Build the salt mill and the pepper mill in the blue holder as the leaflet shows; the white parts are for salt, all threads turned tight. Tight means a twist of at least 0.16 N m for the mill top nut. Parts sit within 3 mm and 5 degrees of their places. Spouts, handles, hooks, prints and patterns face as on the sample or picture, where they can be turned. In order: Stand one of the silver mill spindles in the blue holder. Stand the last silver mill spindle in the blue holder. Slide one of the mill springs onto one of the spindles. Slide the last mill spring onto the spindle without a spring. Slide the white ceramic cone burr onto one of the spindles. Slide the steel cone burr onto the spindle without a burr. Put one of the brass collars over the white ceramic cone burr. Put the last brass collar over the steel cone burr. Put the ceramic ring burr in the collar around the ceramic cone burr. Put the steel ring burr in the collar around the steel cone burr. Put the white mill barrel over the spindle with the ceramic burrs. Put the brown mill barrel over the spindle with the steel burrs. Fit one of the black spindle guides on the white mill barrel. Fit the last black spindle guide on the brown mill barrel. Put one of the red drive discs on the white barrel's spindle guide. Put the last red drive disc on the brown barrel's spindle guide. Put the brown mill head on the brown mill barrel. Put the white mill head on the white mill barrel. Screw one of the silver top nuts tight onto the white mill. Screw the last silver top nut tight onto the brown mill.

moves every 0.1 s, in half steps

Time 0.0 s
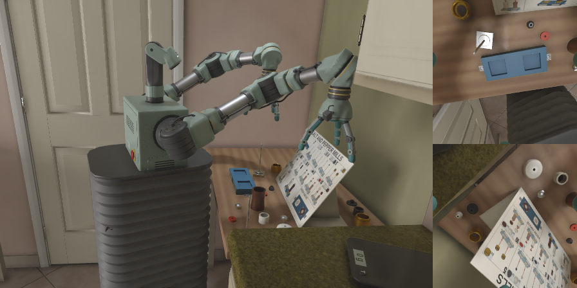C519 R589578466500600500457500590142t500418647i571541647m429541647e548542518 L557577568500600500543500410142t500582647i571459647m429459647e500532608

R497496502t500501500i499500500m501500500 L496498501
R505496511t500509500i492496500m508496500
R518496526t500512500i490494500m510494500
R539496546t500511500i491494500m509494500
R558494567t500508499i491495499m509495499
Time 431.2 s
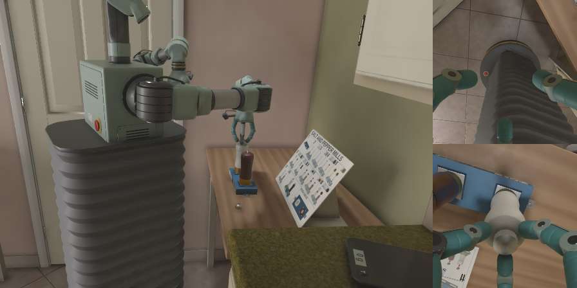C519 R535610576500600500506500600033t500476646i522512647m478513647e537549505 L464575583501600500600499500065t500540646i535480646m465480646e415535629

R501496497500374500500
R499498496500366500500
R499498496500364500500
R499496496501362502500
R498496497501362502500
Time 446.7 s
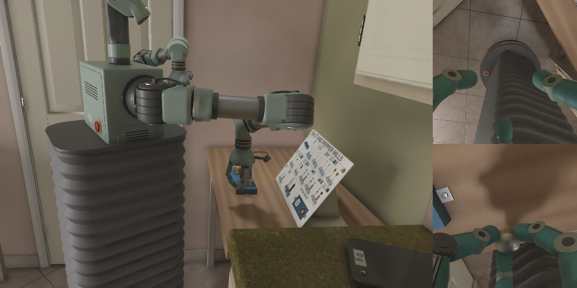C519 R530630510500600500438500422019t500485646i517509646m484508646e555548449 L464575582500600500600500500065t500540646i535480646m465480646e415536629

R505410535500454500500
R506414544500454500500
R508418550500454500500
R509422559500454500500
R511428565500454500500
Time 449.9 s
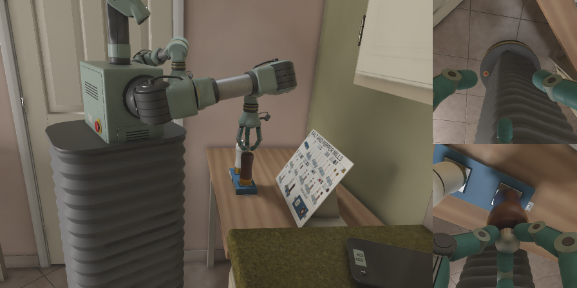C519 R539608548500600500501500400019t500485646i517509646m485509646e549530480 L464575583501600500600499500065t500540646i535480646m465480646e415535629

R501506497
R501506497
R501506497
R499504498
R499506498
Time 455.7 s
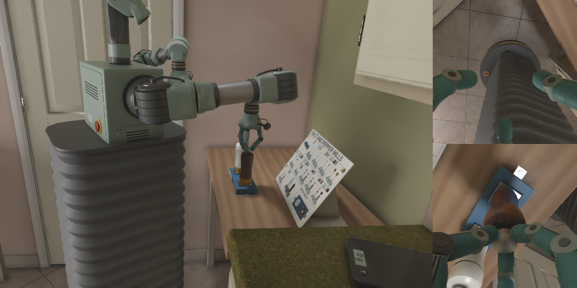C519 R539609547499600500400499493017t500483645i514507646m485510646e550536478 L464575583500600500600500500065t500540646i535480646m465480646e415535629

R498496497500640500500
R498496497500638500500
R498496497500638500500
R499496498500638500500
R501496497500640500500
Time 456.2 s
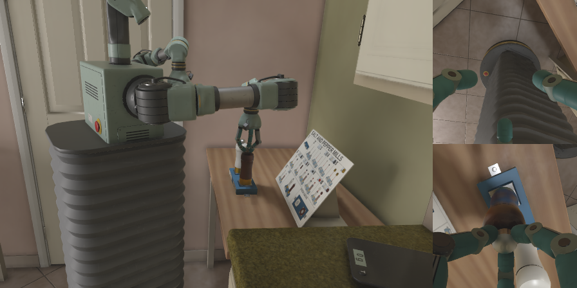C519 R539609547500600500438500579017t500483645i514508646m485510646e551541478 L464575583501600500600499500065t500540646i535480646m465480646e415535629

R501496497500640500500
R499496496500624500500
R498496497500582500500
R499496498500542500500i470488479
Rt500518490i474491483m525483482
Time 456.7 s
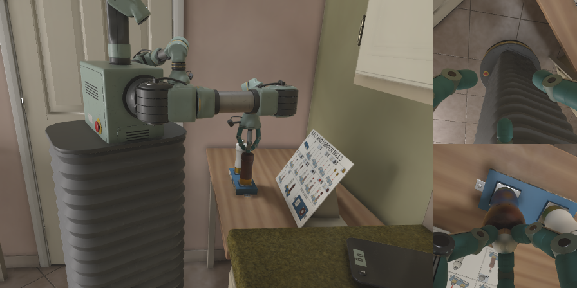C519 R539609547500600500508500600017t500484645i514508646m485510646e551546477 L464575583500600500600500500065t500540646i535480646m465480646e415535629

Rt500515492i477493487m522485485
hold
Rt500514493i481492489m519487488
Rt500506498i492497496m509494496
Rt500499500i501500500m500501500
Rt500498500i501501500m499501500
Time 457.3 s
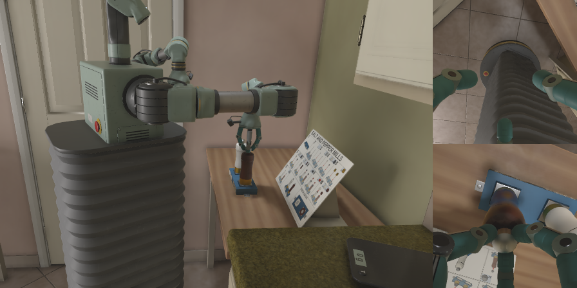C519 R539609547500600500509500600021t500481646i515509646m484511647e551546477 L464575583501600500600499500065t500540646i535480646m465480646e415535629

Rt500497500i502501500m498501500
Rt500497499i502502499m497502499
Rt500497499i503502499
hold
Rt500500501i501501500
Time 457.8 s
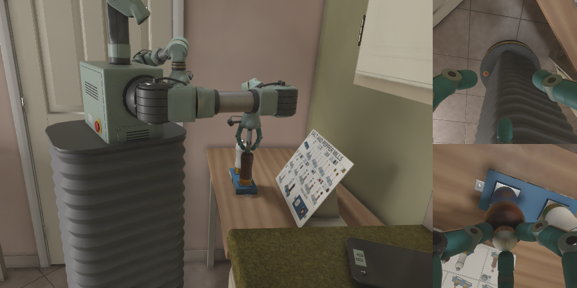C519 R539609547500600500509500600029t500477645i519511645m481513646e551546477 L464575583500600500600500500065t500540646i535480646m465480646e415535629

R498498497500488500500t500499501i502501501m498500501
R498496497500472500500i502501501
R498496497500438500500i502501501
R498496497500406500500t500499500
R498498497500380500500t500499500
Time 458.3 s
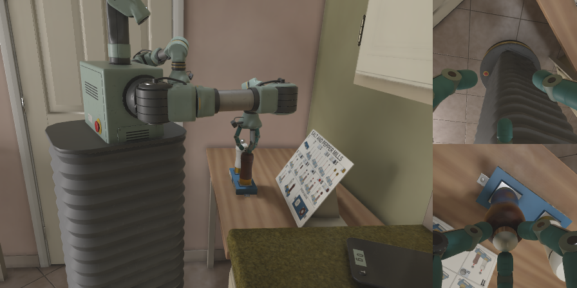C519 R539609547500600500473500596032t500476646i521512646m479513647e551544478 L464575583501600500600499500065t500540646i535480646m465480646e415535629

R499498498500368500500
R501498497500362500500
R501496497502362499500
R499496498502362499500
R498498497500362500500
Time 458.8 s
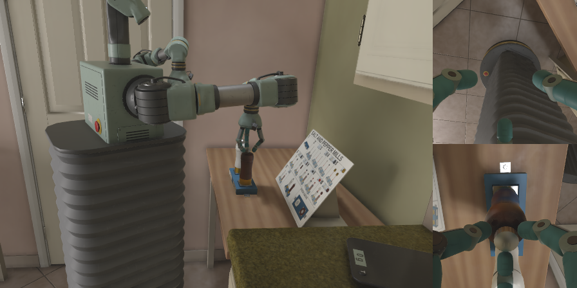C519 R539609547500600500406500534033t500476646i521512647m479513647e551539478 L464575583501600500600499500065t500540646i535480646m465480646e415535629

R498498497500362500500
R499498496500360500500
R499496498500360500500
R498498497500360500500
R499498498500362500500
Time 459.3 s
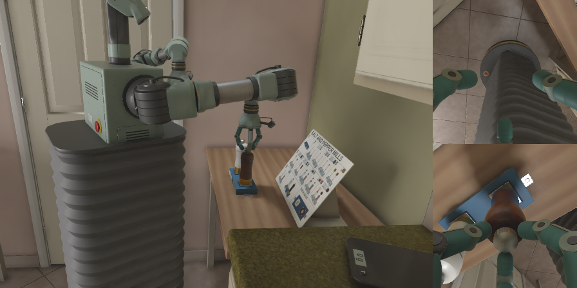C519 R539609547500600500419500441033t500476646i521512647m479513647e550534479 L464575583501600500600499500065t500540646i535480646m465480646e415535629

R499498496501362502500
R501498497501362502500
R501496497500362500500
R499496498502362499500
R498496497500362500500
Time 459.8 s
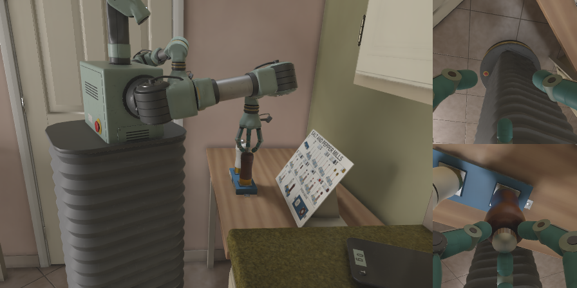C519 R539609547500600500503500400033t500476646i521512647m479513647e549530480 L464575583500600500600500500065t500540646i535480646m465480646e415535629

R498498497500360500500
R498498497500360500500
R498498497500360500500
R499498498501362502500
R499496498501362502500
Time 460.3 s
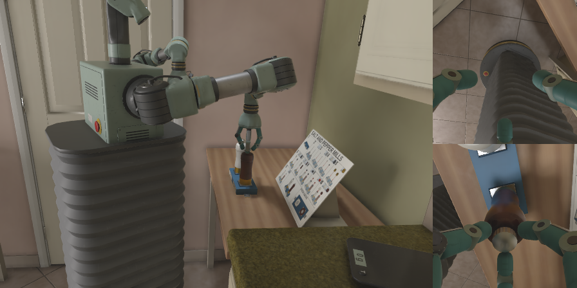C519 R539609547500600499584500446033t500476646i521512647m479513647e548527481 L464575583501600500600499500065t500540646i535480646m465480646e415535629

R501498497501362502500
R499498496500362500500
R499498496500362500500
R499498496500360500500
R499496498500360500500
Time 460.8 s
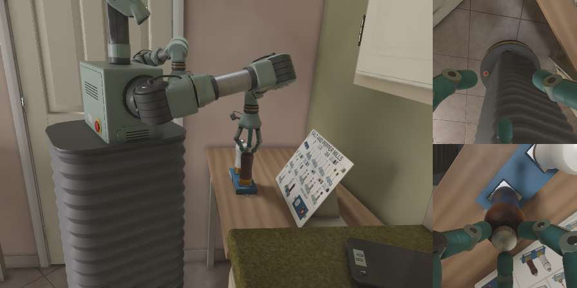C519 R539609547500600499592500539033t500476646i521512647m479513647e547525481 L464575583501600500600499500065t500540646i535480646m465480646e415535629

R499496498500360500500
R498496497500364500500
R498498497501396502500
hold
R501498497500474500500
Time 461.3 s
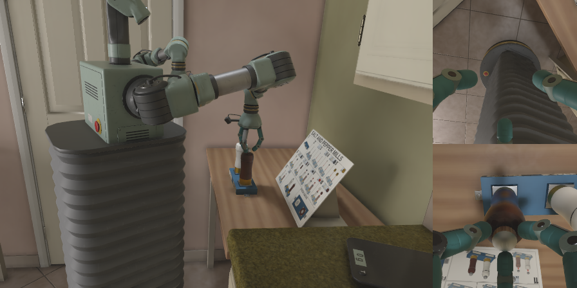C519 R539609547500600500542500591033t500476646i521512647m479513647e547524482 L464575583501600500600499500065t500540646i535480646m465480646e415535629

hold
hold
R498498497
Rt500504500i496498500m505497500
hold
Rt500504500i496498500m505497500
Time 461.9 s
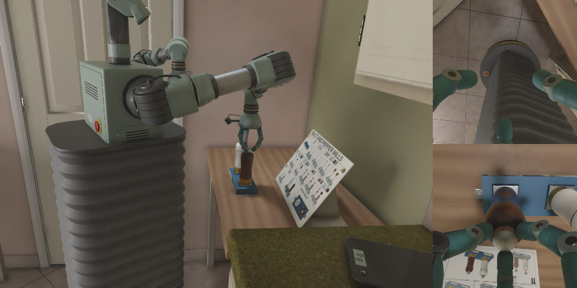C519 R539609547500600499540500592027t500479646i519511647m482511647e547524482 L464575583501600500600499500065t500540646i535480646m465480646e415535629

Rt500504500i496497500m505497499
Rt500504501i496497500m505497500
Rt500502501i500500499m501499500
Rt500507496i489494494m510494494
Rt500516490i478487486m522487485
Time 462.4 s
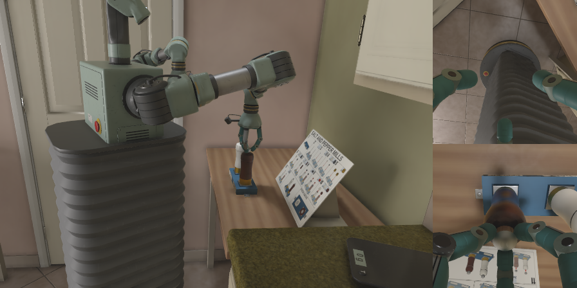C519 R539609547500600499540500592021t500482647i517510647m485509647e547524482 L464575583501600500600499500065t500540646i535480646m465480646e415535629

Rt500521487i472484481m527484480
Rt500516491i479487486m521487486
R499496498503506501500i480488487
R499494498503520501500t500516492
R498496497503544501500m520488487
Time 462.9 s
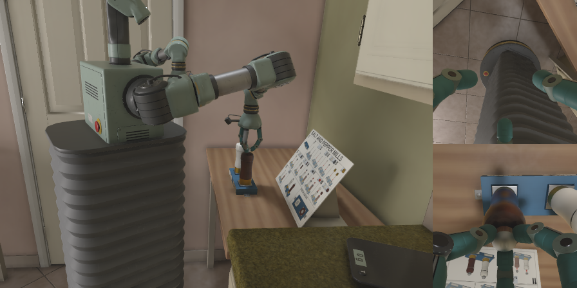C519 R539609547500600500543500590018t500482646i515509646m486508646e547524481 L464575583501600500600499500065t500540646i535480646m465480646e415535629

R499496496500578500500
R499496496500608500500
R499496498500628500500
R499496498500636500500t500519490i477486485m523486484
R499494498500638500500t500521488i475484482m525484481
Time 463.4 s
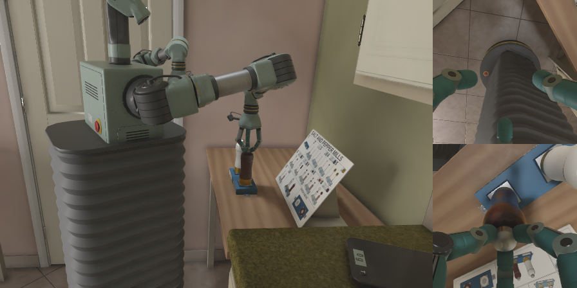C519 R539609547500600500591500541018t500482646i515509646m487508646e548525481 L464575583501600500600499500065t500540646i535480646m465480646e415535629

R499496496500640500500t500524486i472483479m528483478
R501496497500640500500m528483479
R498496497500638500500
R498496497500638500500
R498496497499638498500
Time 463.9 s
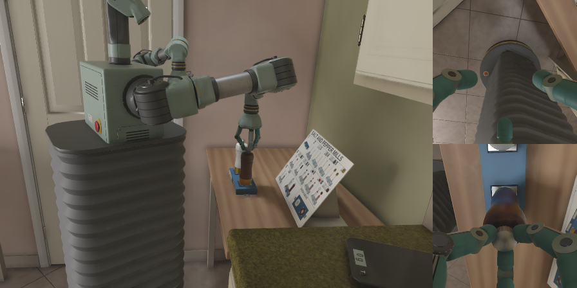C519 R539609547500600500585500448017t500482645i515509646m487508645e548528480 L464575583501600500600499500065t500540646i535480646m465480646e415535629

R499494498499640498500
R499494498500640500500
R499496498502638499500
R499496496500638500500
R498496497500638500500m527482479
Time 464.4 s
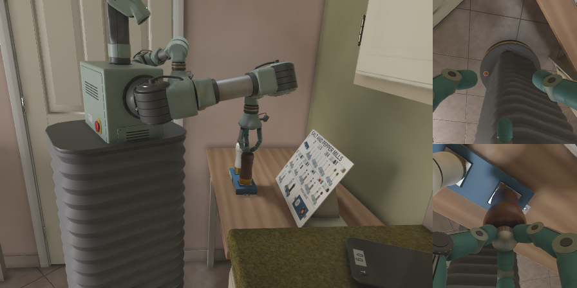C519 R539609547500600500505500400017t500482645i515509646m487508645e549531480 L464575583500600500600500500065t500540646i535480646m465480646e415535629

R499496498500640500500
R498496497500640500500
R499494498499638498500e501512502
R499494496500638500500
R499494498500638500500
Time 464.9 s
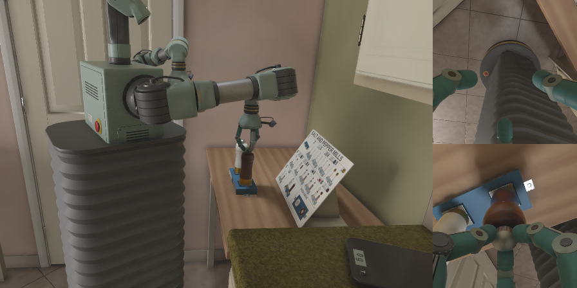C519 R539609547500600500420499440017t500482645i515509646m487508645e550534479 L464575583500600500600500500065t500540646i535480646m465480646e415535629

R498496497500640500500
R498494497500640500500
R498494497500638500500
R498494497500638500500
R499494498500638500500i473482479m526482479
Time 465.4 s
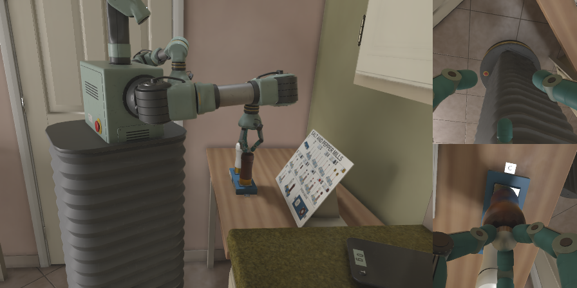C519 R539609547499600500405499532017t500482645i515509646m487508646e551538478 L464575583500600500600500500065t500540646i535480646m465480646e415535629

R499494498500640500500
R498496497500640500500
R499494496500638500500
R498494497500638500500
R501494497500622500500
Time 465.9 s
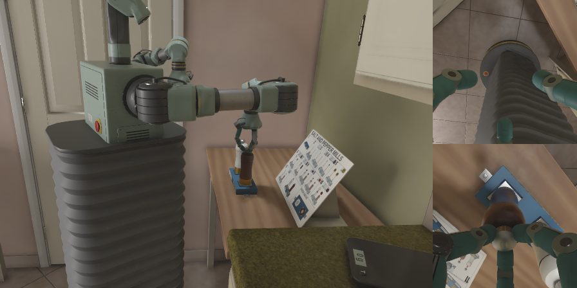C519 R539609547500600501473499596017t500482646i515508646m487508645e551544477 L464575583500600500600500500065t500540646i535480646m465480646e415535629

R499496498500584500500
hold
R498494497
Ri472483480m526481480
hold
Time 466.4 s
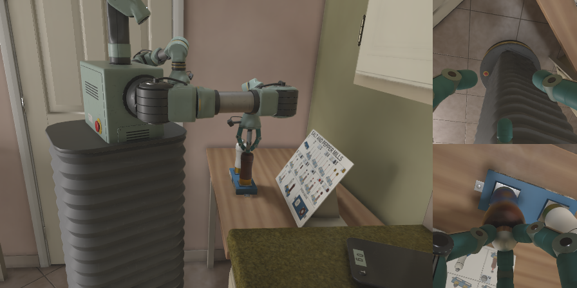C519 R539609547500600501509500600017t500482646i515508646m487508646e551546477 L464575583500600500600500500065t500540646i535480646m465480646e415535629

Rt500521489i476485484m522484484
Rt500509496i490493494m510493494
Rt500499500i501500500m500501500
Rt500498500i502501500m499501500
Rt500497500i502501500m498502500
Rt500497499i503501499m497502499
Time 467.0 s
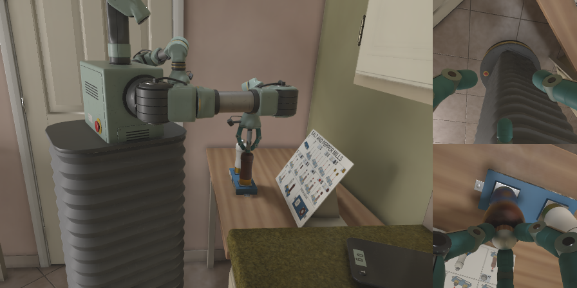C519 R539609547500600501509499600023t500479646i517510646m485509646e551546477 L464575583501600500600499500065t500540646i535480646m465480646e415535629

hold
Rt500499500i502501500m497501500
Rt500499501i502501501m497502501
R499498498500488500500t500499501i502501501m497501501
R499498498497472499500t500499501m497501501
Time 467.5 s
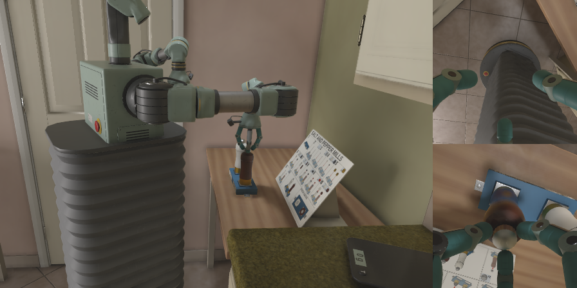C519 R539609547500600501508499600030t500477646i520511646m481512646e551546477 L464575583500600500600500500065t500540646i535480646m465480646e415535629

R499498498499438498500t500499500i501501500
R498498497499406498500t500499500
R498498497500380500500
R498496497500368500500
R499498496500362500500
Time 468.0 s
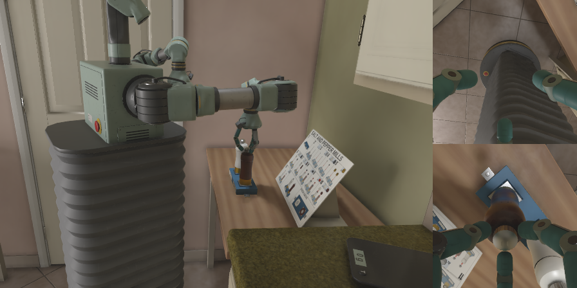C519 R539609547500600500448500585033t500475646i521512646m479512647e551542478 L464575583501600500600499500065t500540646i535480646m465480646e415535629

R501496497500362500500
R499498498500360500500
R499498498500362500500
R498498497500362500500
R498496497500362500500
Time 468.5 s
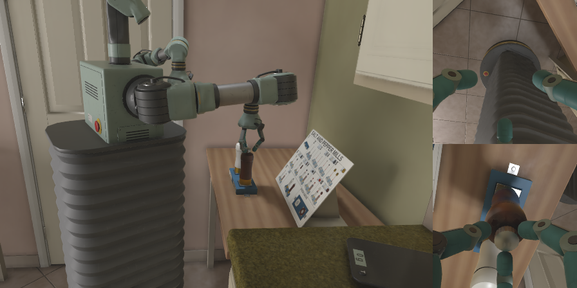C519 R539609547500600500400500505033t500475646i521512646m479512647e550537479 L464575583501600500600499500065t500540646i535480646m465480646e415535629

R498496497500360500500
R498498497500360500500
R501498497501360502500
R499498496501362502500
R501498497500362500500
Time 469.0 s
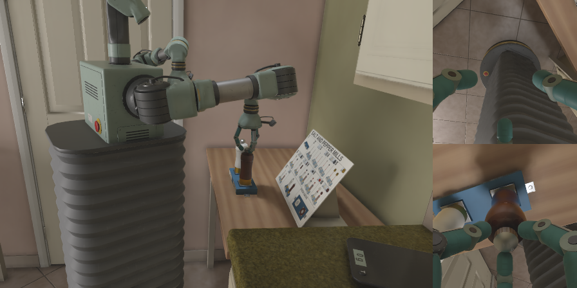C519 R539609547500600500440500420033t500475646i521512646m479512647e550533479 L464575583501600500600499500065t500540646i535480646m465480646e415535629

R501496497500362500500
R499496498500362500500
R498496497500362500500
R498498497502360499500
R498498497501360502500
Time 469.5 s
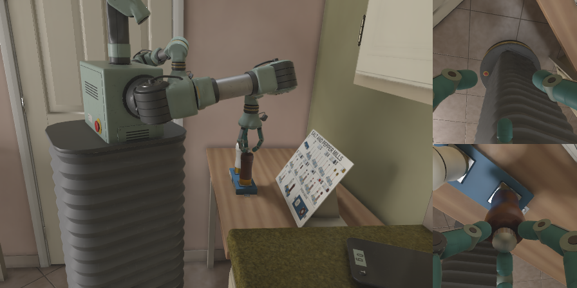C519 R539609547500600500532500405033t500475646i521512646m479512647e549529480 L464575583501600500600499500065t500540646i535480646m465480646e415535629

R499498496501360502500
R501498497500362500500
R499496498500362500500
R499498498500362500500
R499498498500362500500
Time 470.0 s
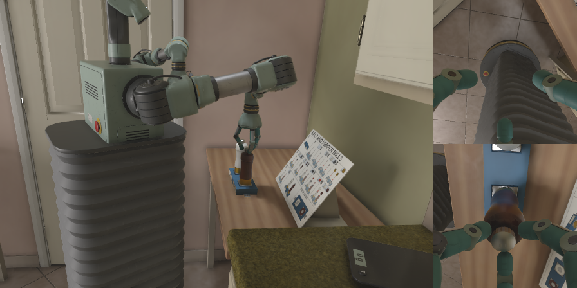C519 R539609547500600500596500473033t500475646i521512646m479512647e548526481 L464575583501600500600500500065t500540646i535480646m465480646e415535629

R499498496501362502500
R499498496501360502500
R499496496500360500500
R498496497500360500500
R499496498500364500500
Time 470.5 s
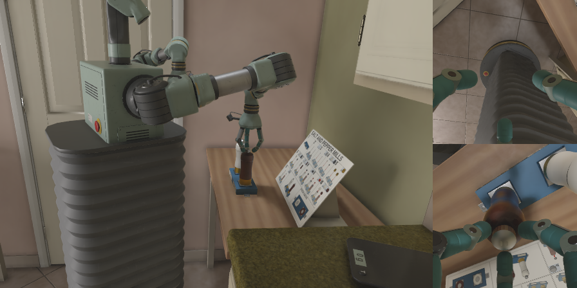C519 R539609547500600500576500565033t500475646i521512646m479512647e547524481 L464575583500600500600500500065t500540646i535480646m465480646e415535629

R499498498500396500500
R499498498500438500500
hold
hold
hold
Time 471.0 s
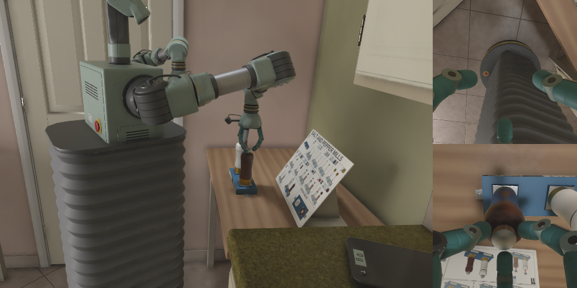C519 R539609547500600499539501592033t500475646i521512646m479512647e547524482 L464575583501600500600499500065t500540646i535480646m465480646e415535629

hold
Rt500504500i496498500m505497500
hold
Rt500504500
Rt500505500i496498500m505497500
Rt500499500i496498500m505497500
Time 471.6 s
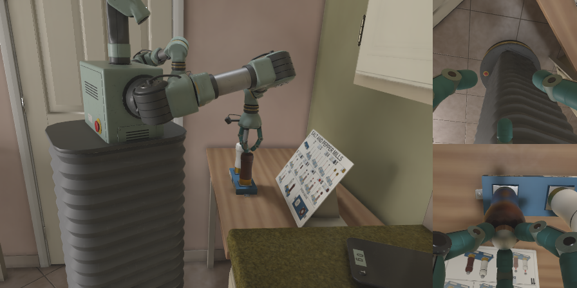C519 R539609547500600499540501592023t500480647i517510646m484509647e547524482 L464575583501600500600499500065t500540646i535480646m465480646e415535629

Rt500499500i496498500m505497500
Rt500504498i496498498m505497497
Rt500515494i484491491m517491490
Rt500524488i474485482m527485480
Rt500524487i472484479m529484478
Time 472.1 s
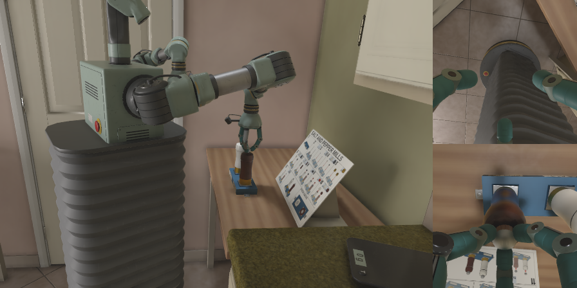C519 R539609547500600499540501592018t500482646i515509646m487507646e547524482 L464575583500600500600500500065t500540646i535480646m465480646e415535629

R498498497503506501500t500517491i478488486m522488485
R498496497503520501500t500516492
R498496497503544501500
R499496498502578499500
R499498498500608500500
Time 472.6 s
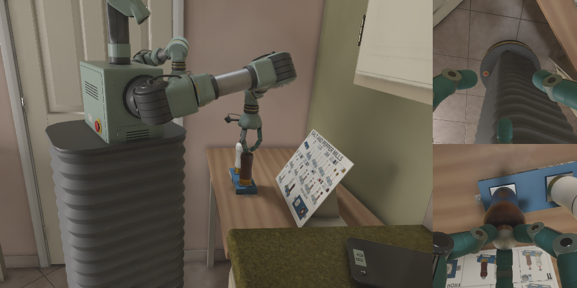C519 R539609547500600500563500577018t500482646i515509646m486507646e547524481 L464575583500600500600500500065t500540646i535480646m465480646e415535629

R499498498500628500500
R501496497500636500500t500519490i476486483m525487483
R499496498500638500500t500521488i473484480m528486480
R501496497500638500500t500523487i471483478m530485478
R501498497500640500500
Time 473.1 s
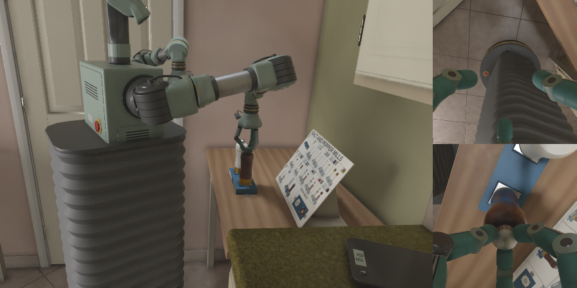C519 R539609547500600500600500494017t500482646i515509646m487507646e548526481 L464575583501600500600499500065t500540646i535480646m465480646e415535629

R499498496499640498500
R498498497499640498500
R499496498499638498500
R499496498502638499500
R499496498502638499500
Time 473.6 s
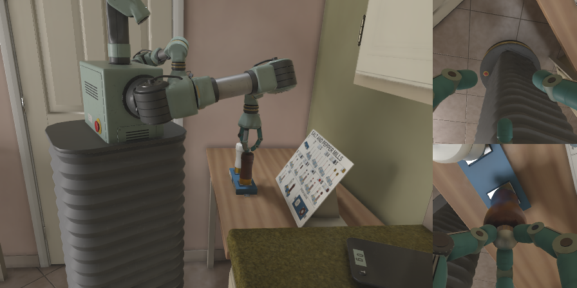C519 R539609547500600499551499414017t500483646i515509646m487507646e548529481 L464575583501600500600499500065t500540646i535480646m465480646e415535629

R499498498502638499500
R498498497500640500500
R499496496500640500500e501510502
R501496497500640500500
R501496497500638500500
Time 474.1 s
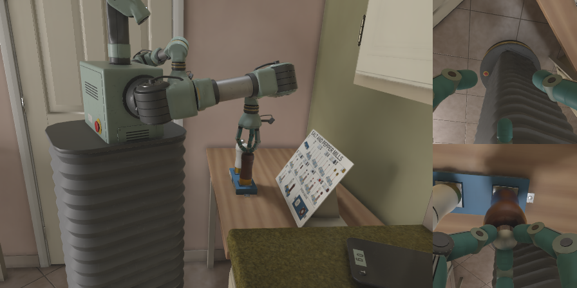C519 R539609547500600500458500409017t500483646i515509646m487508646e549531480 L464575583501600500600499500065t500540646i535480646m465480646e415535629

R499496498500638500500i470483478m530486478
R498496497500638500500
R498496497500640500500
R499496496500640500500
R499496496500640500500
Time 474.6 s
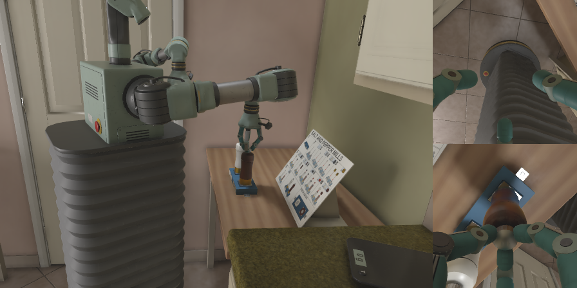C519 R539609547499600500401499484017t500483645i515509646m487508646e550535479 L464575583501600500600499500065t500540646i535480646m465480646e415535629

R498496497500638500500
R499496498500638500500
R498496497500638500500
R501496497500640500500
R498496497500640500500
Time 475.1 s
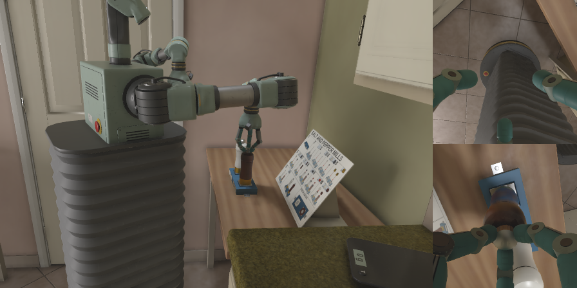C519 R539609547500600500431499572017t500483645i515509646m487508646e551540478 L464575583501600500600499500065t500540646i535480646m465480646e415535629

R498496497498640501500
R498496497500638500500
R501496497500622500500
R498494497500582500500
R498494497500542500500t500523487i470484477m531487478
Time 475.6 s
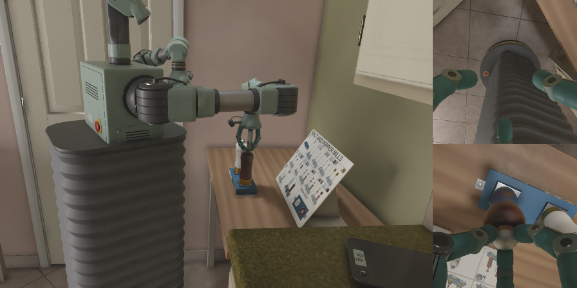C519 R539609547500600500505500600017t500483645i515509646m487508646e551545477 L464575583500600500600500500065t500540646i535480646m465480646e415535629

Rt500519490i474487482m526490483
Rt500516492i478489486m523492486
Ri477488485
Rt500513494i479489488m519492489
R499496498500500500500t500506498i491495496m508496496
Rt500499500i500501500m499500500
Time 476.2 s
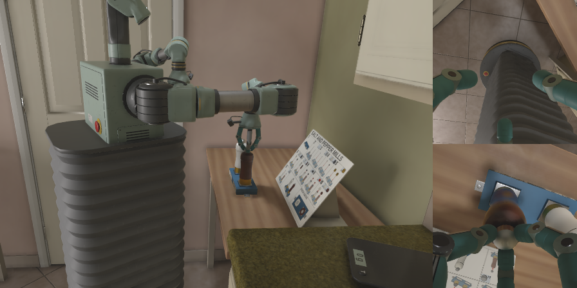C519 R539609547500600500509500600019t500482646i516510646m486509647e551545477 L464575583500600500600500500065t500540646i535480646m465480646e415535629

Rt500498500i501501500m499501500
Rt500497500i502501500m498501500
Rt500497499i503502499m498502499
Rt500496500i504502500m494503500
Rt500496500i503501500
